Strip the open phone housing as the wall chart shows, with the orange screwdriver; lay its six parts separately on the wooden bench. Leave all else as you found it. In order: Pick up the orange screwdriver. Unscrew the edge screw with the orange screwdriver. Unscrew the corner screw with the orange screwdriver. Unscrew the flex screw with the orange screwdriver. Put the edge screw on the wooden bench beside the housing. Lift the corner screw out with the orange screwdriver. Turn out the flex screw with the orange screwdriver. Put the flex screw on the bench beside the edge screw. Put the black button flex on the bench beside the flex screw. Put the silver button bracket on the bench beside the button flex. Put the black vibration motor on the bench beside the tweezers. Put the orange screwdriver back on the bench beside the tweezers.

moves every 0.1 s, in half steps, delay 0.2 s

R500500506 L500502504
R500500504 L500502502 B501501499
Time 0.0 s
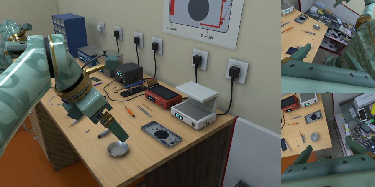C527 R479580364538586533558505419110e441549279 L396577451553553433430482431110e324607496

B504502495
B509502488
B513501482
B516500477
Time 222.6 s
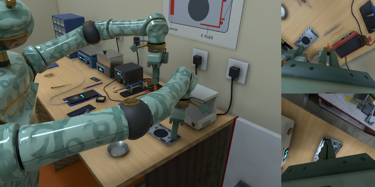C527 R525633418488599492480490403002e492575362 L512597460500600500525500597010e447553490

R498510500
R500506500
R500502500
R500498500
R498494500
R498490500
R500490500
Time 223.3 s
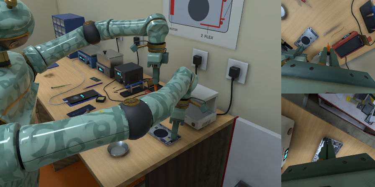C527 R525633418488599492480489403002e492575362 L512597461500600500525500597010e447553490

R500492500
hold
hold
hold
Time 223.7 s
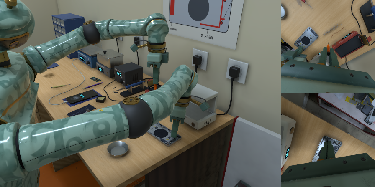C527 R525631418488599492480489403000e492574362 L512597461500600500525500597010e447553490

R498486500
R496474498500498496515
R486470495501492480500
R473478490502488466528
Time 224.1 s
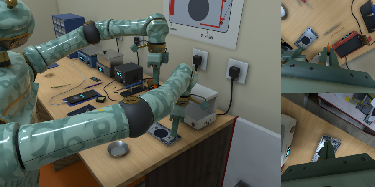C527 R525629418488599492480490403000e492574362 L512597461500600500525500597010e447553490

R465482486503484460500
R461484486505482458515 L500498500500506500500
R461486486505482456500 L500500498500534500500
R461486488503484458513 L501500492500566500500
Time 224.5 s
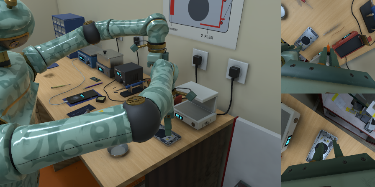C527 R519624416513599494487495401042e496568350 L512597460500600500525500597010e447553490

R461490488503484458500 L505500486500582500500
R461494488503482458512 L507498480500584500500
R459500489503482458500 L508498471500586500500
R461502490501484458512 L510498467500584498500
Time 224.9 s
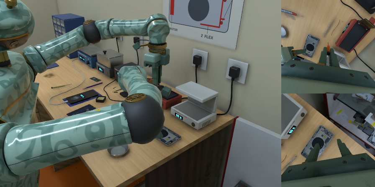C527 R511622413544590500499501400069e497562343 L513597459500600500566501575010e448552489

R459504491501484458500 L514500463500584498500
R459502491503482458508 L515500459500586500500
R463502490504484462500 L515500455500586500500
R471500492502488468500 L517500451500586500500
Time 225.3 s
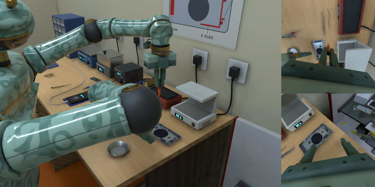C527 R503622411569572509512501401090e496558345 L515597452500600500597500523010e450550484

R482500497501494482500 L517500451500586498500
R494500498500498494500 L517502449500584498500
L519508449500586498500
L519516447500586500500
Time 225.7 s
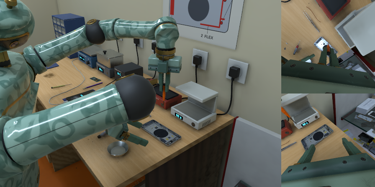C527 R498623410580557516519501402090e493556352 L519597442500600500593500463010e455549475

L519522449500586500500
L517528451500586498500
L517530453500586498500
L515532457500584500500
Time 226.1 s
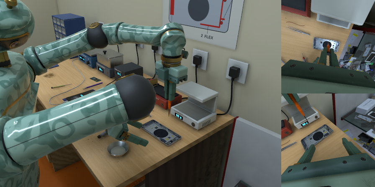C527 R498623410580557516519500402090e493556352 L523601431500600500553500415010e459550465

L514532461500586500500
L512532465500584500500
L510526471500584498500
L508524475500586498500
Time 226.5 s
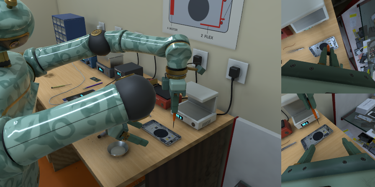C527 R498623410580557516519500402090e493556352 L526608422499600500495500400010e462555455

L507516484500584500500
L503510490500578500500
L502504494500550500500
L500502498500520500500
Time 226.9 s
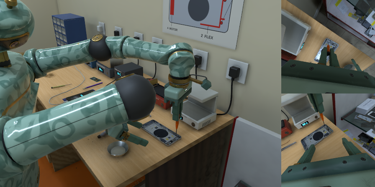C527 R498623410580557516519500402090e493556352 L528612418500600500438500421010e463558449

hold
hold
hold
hold
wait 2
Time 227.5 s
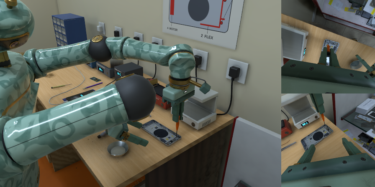C527 R498623410580557516519500402090e493556352 L528613417500600500427500432010e463558449

L498498500500506500500
L500498500500538500500
L500498500500574500500
L500498500500592500500
L500498500500596500500
L500498500500596500500
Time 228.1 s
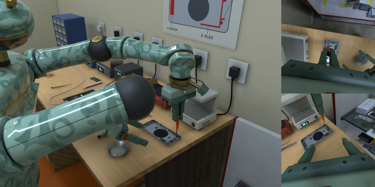C527 R498623410580557516519500402090e493556352 L528613417500600500412500453010e463558449

L498498500500596500500
L498500502500596500500
L498500502500596500500
L500500500500596500500
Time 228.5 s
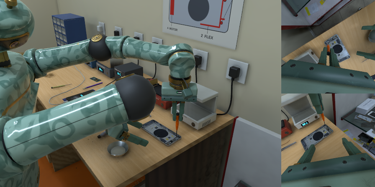C527 R498623410580557516519500402090e493556352 L528613417500600500402500521010e463557449

L500498498500594500500
L500498498500580500500
L498500500502562500500
L498500500502536500500
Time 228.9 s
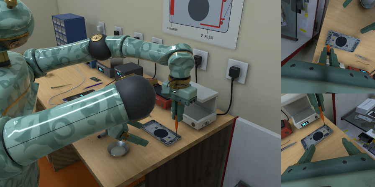C527 R498623410580557516519500402090e493556352 L528613417500600500438501578010e463557449

hold
hold
L500500500
hold
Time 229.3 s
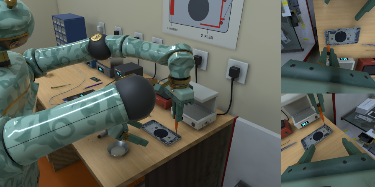C527 R498623410580557516519500402090e493556352 L528613417500600500464500593010e463557449

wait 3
L500502502
L500502504500476500500
L500504504500432500500
L500502502498400500500
L500502500498388500500
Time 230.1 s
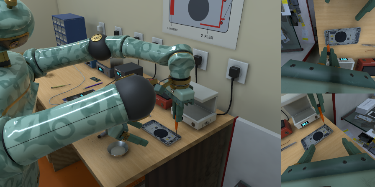C527 R498623410580557516519500402090e493556352 L528613418500600500458500591010e463557449

L498502500500386500500
L498504500500386500500
L498504500500388500500
L498506500500386500500
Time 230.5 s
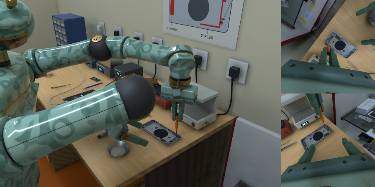C527 R498623410580557516519500402090e493556352 L528614418500600500407500536010e463558449

L498506500500386500500
L498506500500386500500
L498506500500386500500
L498506500500386500500
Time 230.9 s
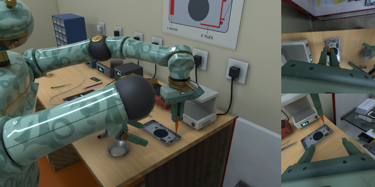C527 R498623410580557516519500402090e493556352 L528614418500600500410500456010e463558450

L498506500500386500500
L500506500500386500500
L500506498500386500500
L500506498500386500500
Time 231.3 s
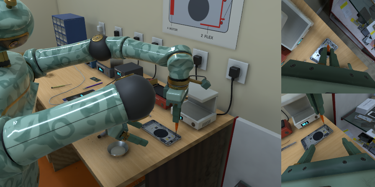C527 R498623410580557516519500402090e493556352 L527614418500600500471500404010e463558451

L500506498500386500500
L500504498500386500500
L500504498500386500500
L500504500498386500500
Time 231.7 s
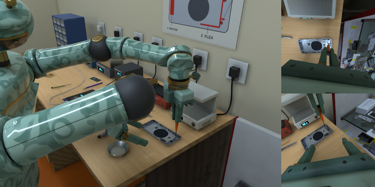C527 R498623410580557516519500402090e493556352 L527614418500600500551500414010e463559451

L500502500498388500500
L502502500498386500500
L502502498500386500500
L502502500500388500500
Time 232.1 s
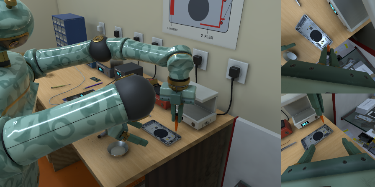C527 R498623410580557516519500402090e493556352 L527614417500600500598500478010e463559451

L500502500500386500500
L500500500498386500500
L500500500498394500500
L502500502500412500500
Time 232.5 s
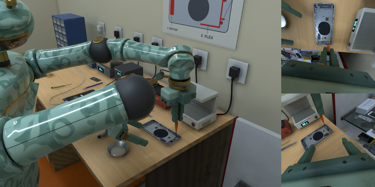C527 R498623410580557516519500402090e493556352 L528614417500600500582500557010e463560450

L500502502500442500500
L500500500500474500500
hold
L500502500500500500500
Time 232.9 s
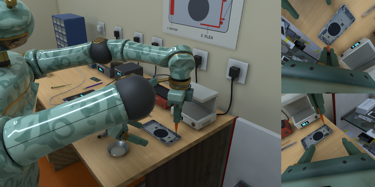C527 R498623410580557516519500402090e493556352 L528614418500600500533500594010e463561450

hold
hold
hold
L500500500
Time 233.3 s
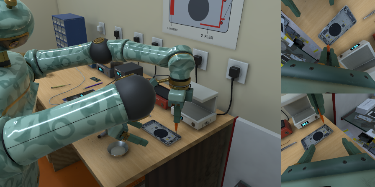C527 R498623410580557516519500402090e493556352 L528614418500600500530500595010e463561450

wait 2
L500496500
L500494500500508500500
L500494498500546500500
L498498498500586500500
L498498500500608500500
L498500502500614500500
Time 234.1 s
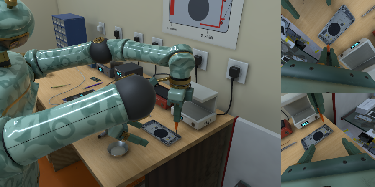C527 R498623410580557516519500402090e493556352 L528613417500600500543500590010e463560450

L500500500500612500500
L500500500502614500500
L498498500502614500500
L498498500500614500500
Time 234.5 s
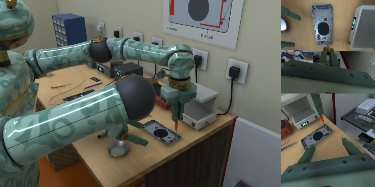C527 R498623410580557516519500402090e493556352 L528613418500600500595500533010e463559450

L500498502500614500500
L500500500500614500500
L500500500500612500500
L498500500500614500500
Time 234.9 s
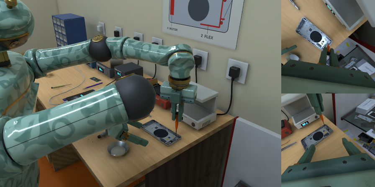C527 R498623410580557516519500402090e493556352 L528613418500600500588500452010e463559450

L500498500500612500500
L500498500500614500500
L500500500500616500500
L500500500500612500500
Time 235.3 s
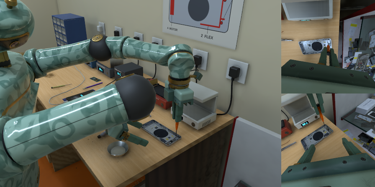C527 R498623410580557516519500402090e493556352 L528613418500600500526500403010e463558450

L500500500500612500500
L500498500500614500500
L500498500500614500500
L500500500500614500500
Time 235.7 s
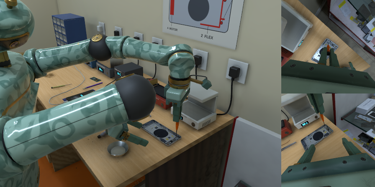C527 R498623410580557516519500402090e493556352 L528613418500600500446500416010e463558449

L500500498500614500500
L500500498500614500500
L500498500500614500500
L500500500500614500500
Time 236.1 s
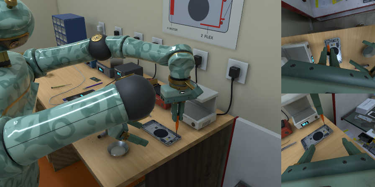C527 R498623410580557516519500402090e493556352 L528613418500600500402500483010e463557449

L500500500500614500500
L498500498502612500500
L498498498502596500500
L498498500500574500500
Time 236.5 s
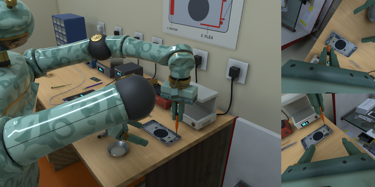C527 R498623410580557516519500402090e493556352 L528613418500600500420500560010e463557449

L500500500500542500500
hold
hold
hold
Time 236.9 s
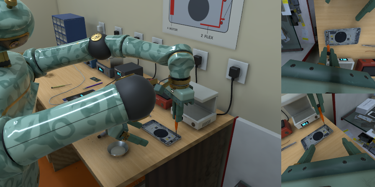C527 R498623410580557516519500402090e493556352 L528613418500600500463500593010e463557449

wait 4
L498502500
L498502500500476500500
L498502502500432500500
L498502500500400500500
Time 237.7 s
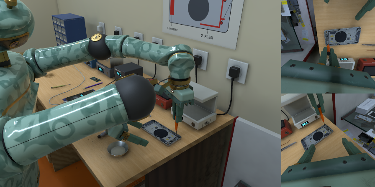C527 R498623410580557516519500402090e493556352 L528614417501600500462500593010e463557449

L500504500498388500500
L500504500498386500500
L500504500500386500500
L500504500500386500500
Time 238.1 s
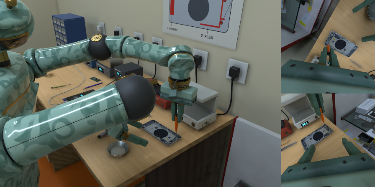C527 R498623410580557516519500402090e493556352 L528614418500600500411500546010e463557449

L500504500500386500500
L500504502500386500500
L498504502500386500500
L498504500500386500500
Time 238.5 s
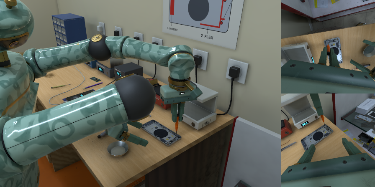C527 R498623410580557516519500402090e493556352 L528614418500600500406500466010e463557449

L498504500500386500500
L500504500500386500500
L500504500500388500500
L500504500500388500500
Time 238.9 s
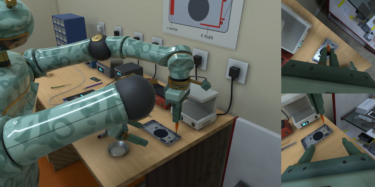C527 R498623410580557516519500402090e493556352 L527614418500600500462500408010e463558450

L498504500500386500500
L498504500500386500500
L498504500500384500500
L500504498500386502500
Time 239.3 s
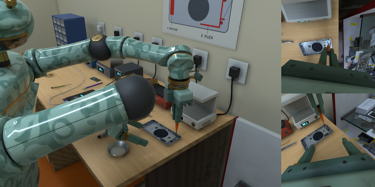C527 R498623410580557516519500402090e493556352 L527614418501600500541500409010e463558450

L500504498500388502500
L500502500500386500500
L500502500500386500500
L500502500498386500500
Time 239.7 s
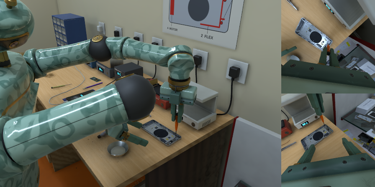C527 R498623410580557516519500402090e493556352 L527614417500600500595500468010e463558450

L500502498500384500500
L500502500500386500500
L500502500500388500500
L500502500500396500500
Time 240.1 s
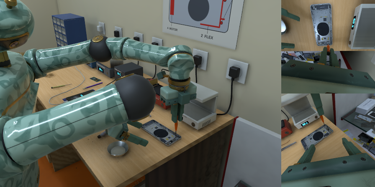C527 R498623410580557516519500402090e493556352 L528614417500600500587500548010e463559450

L500502500500414500500
L500500500500442500500
L500500500498472500500
hold
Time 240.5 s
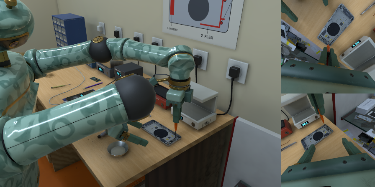C527 R498623410580557516519500402090e493556352 L528614417500600501537500593010e463559450

hold
hold
L500502500
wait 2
L500496500
L500494500500508500500
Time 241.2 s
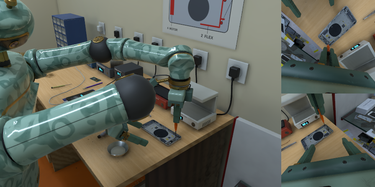C527 R498623410580557516519500402090e493556352 L528614417500600500531500595010e463560450

L500494500500546500500
L500498500502586500500
L500500500502608498500
L498500500500612500500
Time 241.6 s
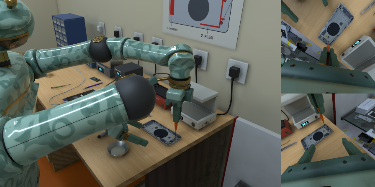C527 R498623410580557516519500402090e493556352 L528613417500600500551500586010e463559450

L498498500500614500500
L498498500500614500500
L500500500500616500500
L500500500500614500500
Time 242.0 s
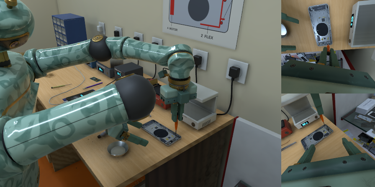C527 R498623410580557516519500402090e493556352 L528613417500600500597500523010e463558450

L500498500500614500500
L498498502502614500500
L498498502502614500500
L500500500500614500500
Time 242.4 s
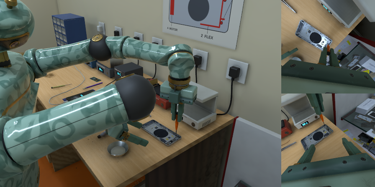C527 R498623410580557516519500402090e493556352 L528613418500600500583500444010e463558450

L502498500500614500500
L500498500500614500500
L500498500500614500500
L500500500500614500500
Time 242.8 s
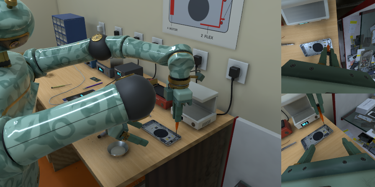C527 R498623410580557516519500402090e493556352 L528613418500600500515500401010e463557450

L500500500500614500500
L500500500500614500500
L500498500500614500500
L500498500500612500500
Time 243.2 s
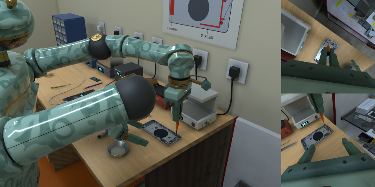C527 R498623410580557516519500402090e493556352 L528613418500600500437500422010e463557449

L500498500500614500500
L500500498500614500500
L500500498502612500500
L500500500502612500500
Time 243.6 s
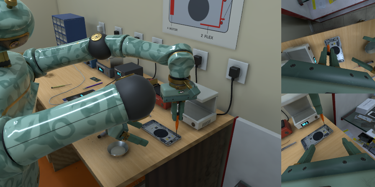C527 R498623410580557516519500402090e493556352 L528613418500600500400500494010e463556449

L500500500500614502500
L500500500500610502500
L498500498500596500500
L498498498500576500500
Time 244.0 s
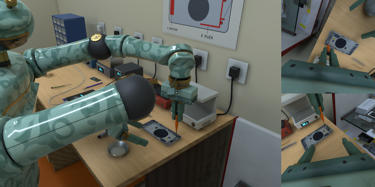C527 R498623410580557516519500402090e493556352 L528613418500600500427500568010e463556449

L500498500500542500500
L500500500500516500500
hold
hold
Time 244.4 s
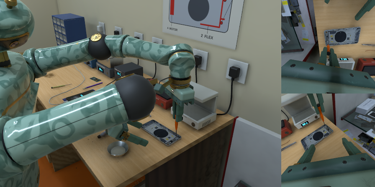C527 R498623410580557516519500402090e493556352 L528613418500600500464500593010e463556448

hold
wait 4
L498502500500474500500
L498504500500430500500
L500504500500398500500
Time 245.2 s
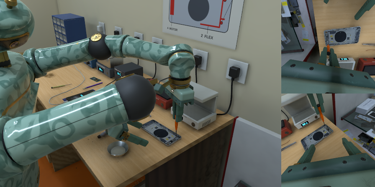C527 R498623410580557516519500402090e493556352 L528613418500600500463500593010e463556448

L500504500500388500500
L500504500500388500500
L500504500500386500500
L500504500500386500500
